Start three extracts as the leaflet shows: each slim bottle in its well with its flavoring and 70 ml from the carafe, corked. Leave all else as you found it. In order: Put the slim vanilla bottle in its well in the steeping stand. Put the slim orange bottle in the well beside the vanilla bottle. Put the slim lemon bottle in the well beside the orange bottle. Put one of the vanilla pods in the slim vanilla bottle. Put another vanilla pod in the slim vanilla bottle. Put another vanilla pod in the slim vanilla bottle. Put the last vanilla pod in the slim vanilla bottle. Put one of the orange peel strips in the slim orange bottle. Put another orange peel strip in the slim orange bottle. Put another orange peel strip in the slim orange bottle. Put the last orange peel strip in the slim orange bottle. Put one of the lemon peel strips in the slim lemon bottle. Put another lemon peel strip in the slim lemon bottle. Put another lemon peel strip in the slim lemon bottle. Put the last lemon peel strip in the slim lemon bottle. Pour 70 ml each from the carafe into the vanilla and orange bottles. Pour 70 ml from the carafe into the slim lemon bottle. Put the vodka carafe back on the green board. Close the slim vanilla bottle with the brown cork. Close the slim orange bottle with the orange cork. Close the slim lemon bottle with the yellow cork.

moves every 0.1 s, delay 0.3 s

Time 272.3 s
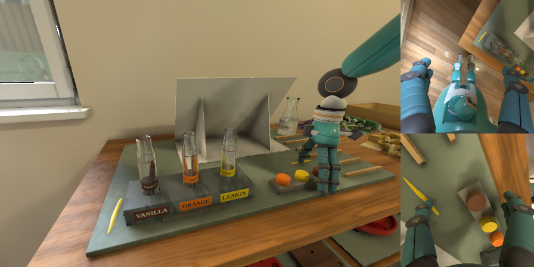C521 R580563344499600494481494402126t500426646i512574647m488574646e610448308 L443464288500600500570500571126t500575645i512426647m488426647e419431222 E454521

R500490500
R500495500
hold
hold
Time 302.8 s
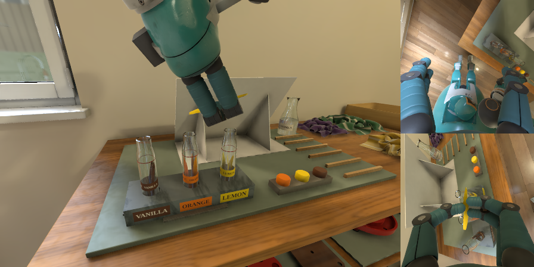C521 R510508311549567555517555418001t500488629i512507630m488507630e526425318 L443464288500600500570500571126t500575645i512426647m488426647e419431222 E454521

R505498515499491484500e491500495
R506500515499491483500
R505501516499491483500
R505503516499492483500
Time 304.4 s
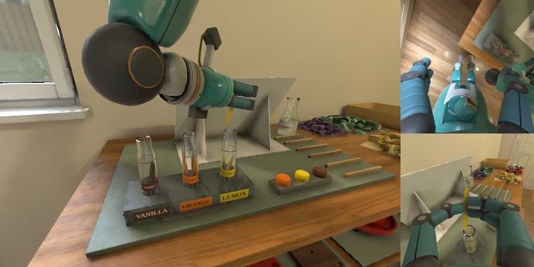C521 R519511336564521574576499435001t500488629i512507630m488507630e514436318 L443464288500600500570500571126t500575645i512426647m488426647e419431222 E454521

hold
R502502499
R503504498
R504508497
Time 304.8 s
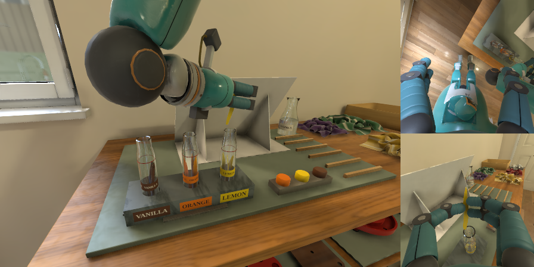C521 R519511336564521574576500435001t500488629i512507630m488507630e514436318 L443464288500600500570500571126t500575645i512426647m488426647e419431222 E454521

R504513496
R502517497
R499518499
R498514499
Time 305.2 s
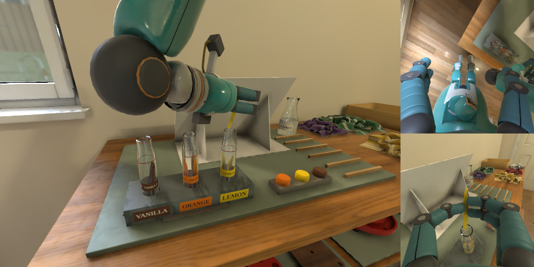C521 R521514335564521574576500435001t500488629i512507630m488507630e513439319 L443464288500600500570500571126t500575645i512426647m488426647e419431222 E454521

R499508499t500502499
R500504500t500501500i500499500m500499500
Rt500499500i500501500m500501500
R500500500t500498500i500503500m500502500
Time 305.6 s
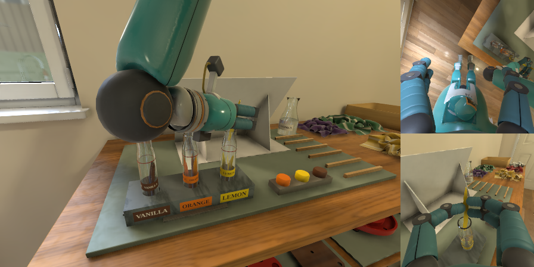C521 R520520334564521574576500435001t500488629i512507630m488507630e510444319 L443464288500600500570500571126t500575645i512426647m488426647e419431222 E454521

Rt500496500i500504500m500504500
Rt500495500i500505500m500505500
Rt500493500i500509500m500510500
Rt500496500i500508500
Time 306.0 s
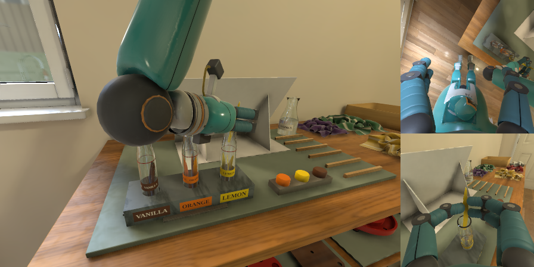C521 R520520334564521574576500435005t500486629i512509630m488509630e510445319 L443464288500600500570500571126t500575645i512426647m488426647e419431222 E454521

hold
hold
hold
hold
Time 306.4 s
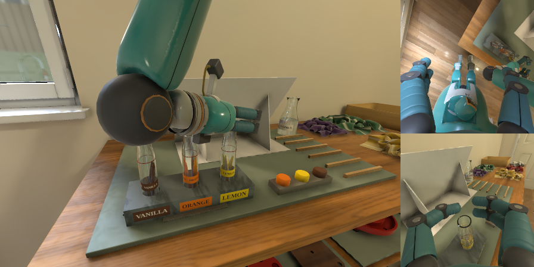C521 R520520334564521574576500435020t500481629i512517630m488518630e510445319 L443464288500600500570500571126t500575645i512426647m488426647e419431222 E454521

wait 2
Rt500498502i500503502m500502502
Rt500487511i500514511m500513511
Rt500469517i500534517m500534517
Rt500453513i500542514m500543514
Ri500537505m500537505
Rt500478500
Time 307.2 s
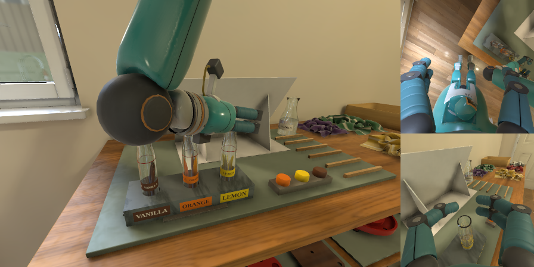C521 R520520334564521574576500435065t500459645i512541646m488541646e510445319 L443464288500600500570500571126t500575645i512426647m488426647e419431222 E454521

Rt500489498i500513498m500512498
hold
Rm500504499
hold
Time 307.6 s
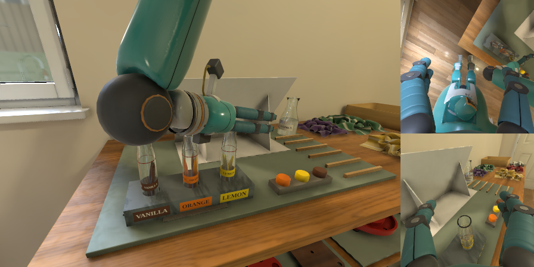C521 R520520334564521574576500435125t500428647i512570647m488570647e510445319 L443464288500600500570500571126t500575645i512426647m488426647e419431222 E454521

R500498500t500508500i500491500m500492500
R499495500t500512500i500488500m500488500
R499490500i500489500
R500486499500501500500t500501500i500500501m500499500
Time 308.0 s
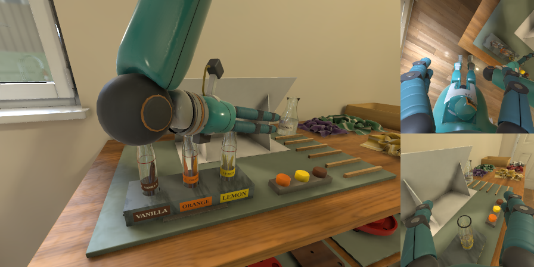C521 R520520334564521574576500435126t500427646i512572647m488571647e510444319 L443464288500600500570500571126t500575645i512426647m488426647e419431222 E454521

R500485500t500498500i500499500m500499500
R501488501500500500500t500500499
R501493501t500503500i500498499
R500497500t500502500i500501500
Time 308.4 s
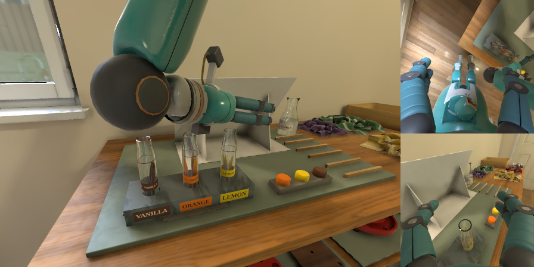C521 R520515334564521574575500434112t500435646i512564648m488563647e513440319 L443464288500600500570500571126t500575645i512426647m488426647e419431222 E454521

Rt500505501i500498500m500496500
Rt500501500i500499500m500499500
Rt500504500i500496500m500497500
Rt500499500i500500499m500501500 B502499495
B507497482
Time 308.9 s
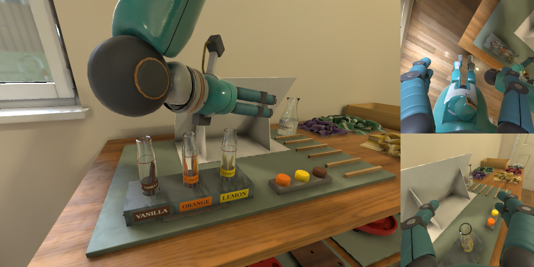C521 R520513334564521574576500435104t500439646i512561647m488560647e514438318 L443464288500600500570500571126t500575645i512426647m488426647e419431222 E454521

B513495464
Rt500499499i500501500 B518493449
B521491442
B521491441
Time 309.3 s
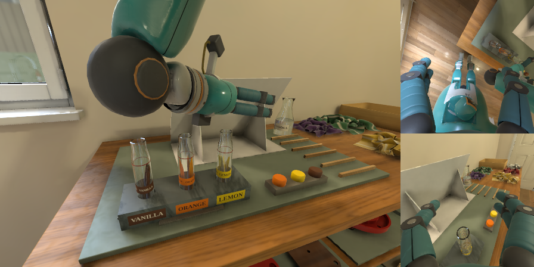C520 R526514337566521572573500432105t500438646i512561646m488560647e517439321 L447465293500600500572500569126t500575645i512426647m488426647e421432226 E454521

B518492449
B513494463
B506497482
hold
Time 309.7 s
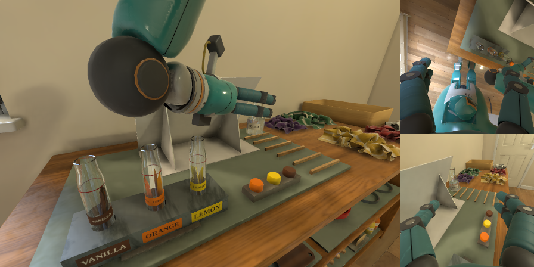C521 R528512334566521572574500432106t500438645i512561646m488560647e520437317 L450463290500600500572500569126t500575645i512426647m488426647e423430222 E454521

hold
hold
hold
hold
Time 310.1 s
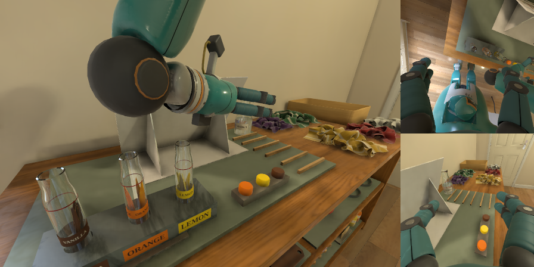C521 R522514333563521575577500436106t500438645i512561646m488560647e516440318 L446465286500600500569500572126t500575645i512426647m488426647e423432220 E454521

hold
hold
hold
E512506
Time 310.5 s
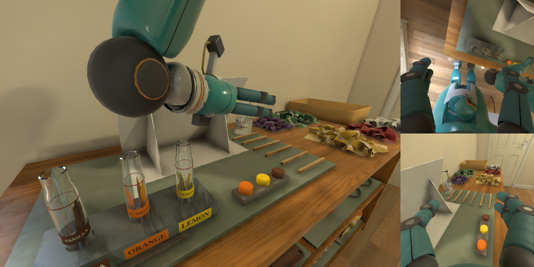C521 R522514334563521575576500435106t500438645i512561646m488560647e516440318 L446466287500600500569500572126t500575645i512426647m488426647e422433221 E454521

E536519
E561532
E572538
E560532
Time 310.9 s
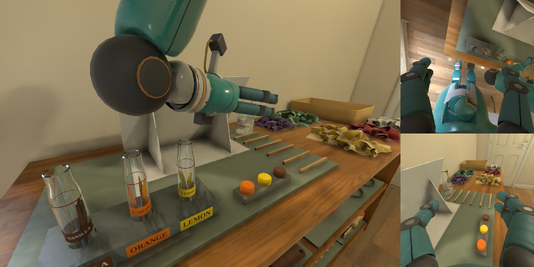C521 R523514334564521574576500435106t500438645i512561646m488560647e517440318 L446465288500600500570500572126t500575645i512426647m488426647e422432222 E457522

hold
hold
hold
hold
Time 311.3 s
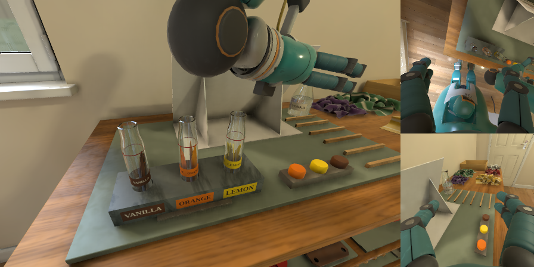C530 R549507327581521555556500417106t500438645i512561646m488560647e539433313 L463458302500600500586500551126t500575645i512426647m488426647e422425245 E472530

hold
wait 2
R504501503499498500500
R510502506498496501500
R519505513497493502500
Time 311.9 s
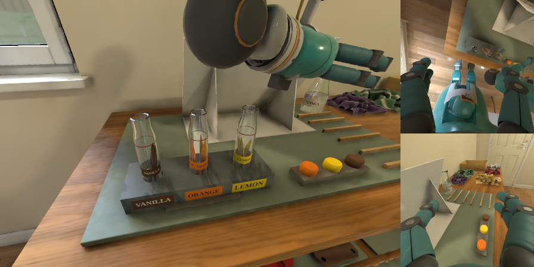C531 R556513319584521550551500414106t500438645i512561646m488560647e545438306 L468464299500600500589500546126t500575645i512426647m488426647e424431244 E473531

R526507520496490502500
R532509526495487503500
R534511530494485503500e550494499
R534512533494484503500e570504497
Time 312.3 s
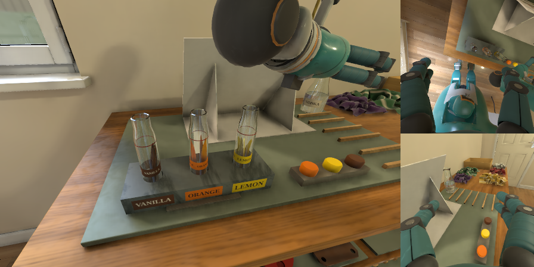C531 R564515324578525557559497420106t500438645i512561646m488560647e553436307 L468464299500600500589500546126t500575645i512426647m488426647e424431244 E473531

R534513534494484504500e586513491
R534514535495483504500e589517481
R533514535496483504500e581517472
R533512535497482504500e574516463
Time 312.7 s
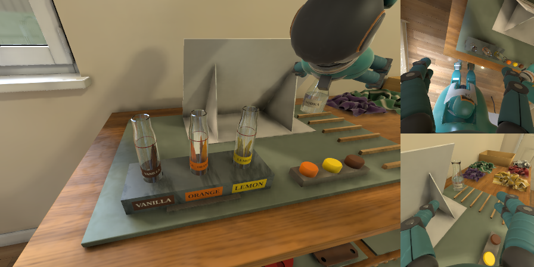C531 R578521339562535570576494435106t500438645i512561646m488560647e582438305 L468464299500600500589500546126t500575645i512426647m488426647e425431244 E473531

R532515534497482503500e563520461
R532514536497482504500e553518461
R532515537496483504500e538513467
R531515538496483503500e526511476
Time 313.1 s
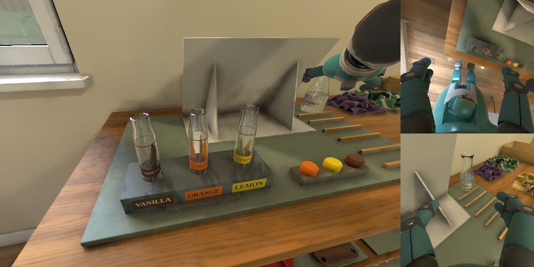C531 R592527354542543580590494456106t500438645i512561646m488560647e613445291 L468464299500600500589500546126t500575645i512426647m488426647e424431244 E473531

R530515539497483503500e515511487
R529515538497484503500e507510496
R528516537497486503500e500510505
R524514533497488502500e496512510
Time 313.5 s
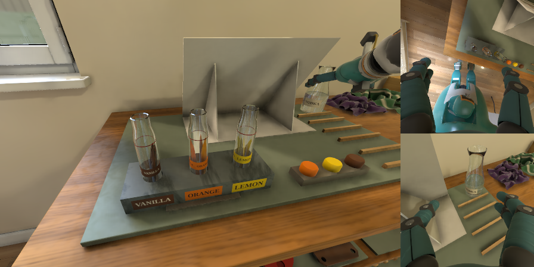C531 R605534370519549585598497480106t500438645i512561646m488560647e625450281 L468464299500600500589500546126t500575645i512426647m488426647e424431244 E473531

R520512528498491502500
R515509519499494501500
R509503511500497501500
R504502504
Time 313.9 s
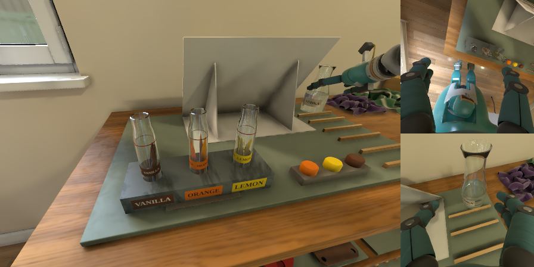C531 R616541384502553585600499498106t500438645i512561646m488560647e623455284 L468464299500600500589500546126t500575645i512426647m488426647e424431245 E473531

hold
hold
hold
R501504503
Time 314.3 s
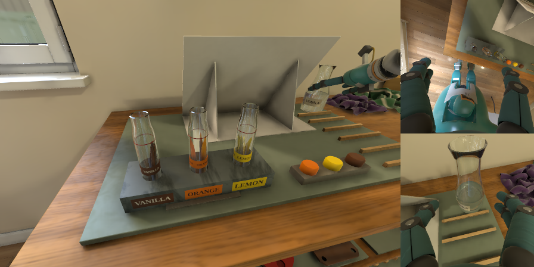C531 R612541394499553585600500501106t500438645i512561646m488560647e617457292 L463463306500600500589500546126t500575645i512426647m488426647e418431252 E473531

R502508506
R503514511499500500500
R504519515
R504521518
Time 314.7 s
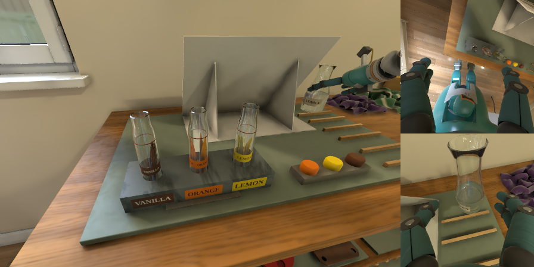C531 R613543396499553585600500501106t500438645i512561646m488560647e617459294 L463463306500600500589500546126t500575645i512426647m488426647e418431252 E473531

R503521519
R501519520
R500517519500501499500
R501512514
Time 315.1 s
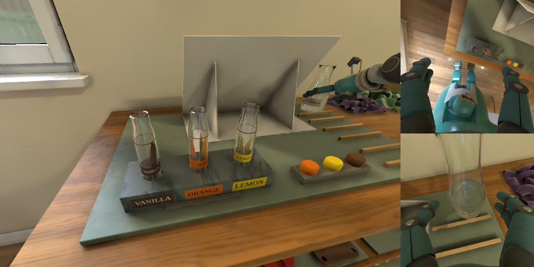C531 R614552404498553585600500502106t500438645i512561646m488560647e612469299 L463463306500600500589500546126t500575645i512426647m488426647e418431252 E473531

R501508508
R501504503
hold
hold
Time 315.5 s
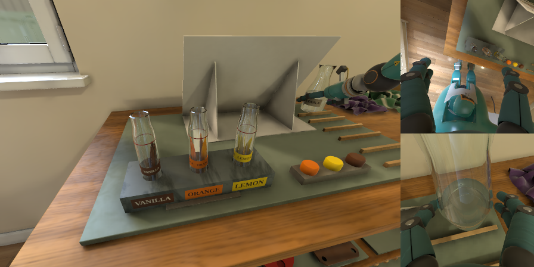C531 R614557409499553585600500501106t500438645i512561646m488560647e609478302 L463463306500600500589500546126t500575645i512426647m488426647e418431252 E473531

Rt500505500i500495500m500497499
Rt500506500m500496499
Ri500495500m500495500
Ri500494500m500494500
Rt500502500i500494500m500494500
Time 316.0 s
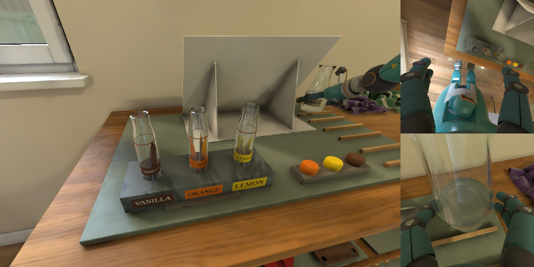C531 R614557409499553585600499501099t500441645i512558646m488558646e608479302 L463463306500600500589500546126t500575645i512426647m488426647e418431252 E473531

Ri500494500m500494500
Rt500503500i500494500m500494500
Rt500504500i500494500m500494500
Rt500504500i500494500m500494500
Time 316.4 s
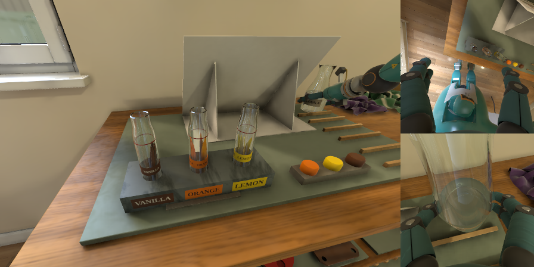C531 R614557409499553585600499501090t500444645i512551646m488551646e608479302 L463463306500600500589500546126t500575645i512426647m488426647e418431252 E473531

Rt500504500i500494500m500494500
Rt500504500i500495500m500494500
Rt500505500i500495500m500495500
Rt500505500i500495500m500500501
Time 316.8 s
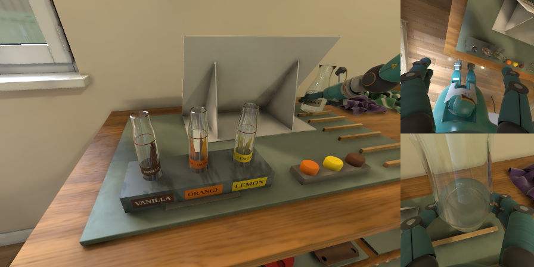C531 R614557409499553585600499501078t500449645i512544646m488544646e608479302 L463463306500600500589500546126t500575645i512426647m488426647e418431252 E473531

Rt500501500i500499500m500499500
Rt500511500i500492499m500491499
Rt500523498i500484498m500481497
Rt500531495i500477496m500476496
Rm500476496
Rt500531495i500476496m500474496
hold
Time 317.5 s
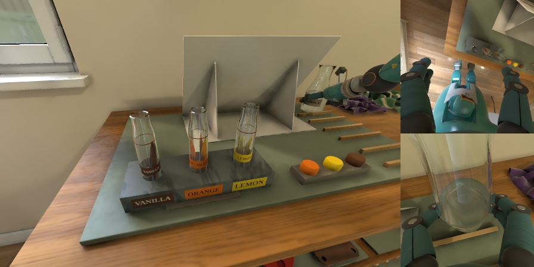C531 R614557409499553585600499501070t500453645i512540646m488541646e608479302 L463463306500600500589500546126t500575645i512426647m488426647e418431252 E473531

hold
R500498500
R500494500
R501485499
R501474498501499501500
R500465494502498501500
R500459490502497501500
